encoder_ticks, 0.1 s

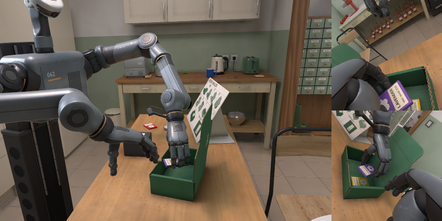R joints 29 87 -31 125 94 -43 -10, 528 -216 189, 8 11 -99, 62 78 13, 94, tips 17 -9 123, 29 101 125, 6 102 125, -18 102 121. L joints 101 43 -124 85 -30 17 138, 584 -19 104, -1 1 -100, -51 86 1, 46, tips 18 -15 124, 26 -78 124, 6 -78 124, -15 -75 120. Torso joints 653. Base. Camera 834 -728 522, -35 89 -30, 93 36 -3
2378,3037,1691,3473,3123,1556,1937,94,17,-9,123,29,101,125,6,102,125,-18,102,121,3198,2533,638,3010,1710,2237,3613,46,18,-15,124,26,-78,124,6,-78,124,-15,-75,120,653,0,0,2048

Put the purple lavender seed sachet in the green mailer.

2377,3038,1692,3473,3124,1557,1936,94,17,-9,123,29,101,125,6,102,125,-18,102,121,3134,2499,643,2972,1709,2197,3585,32,19,-22,123,27,-75,124,6,-77,124,-15,-75,120,654,0,0,2048
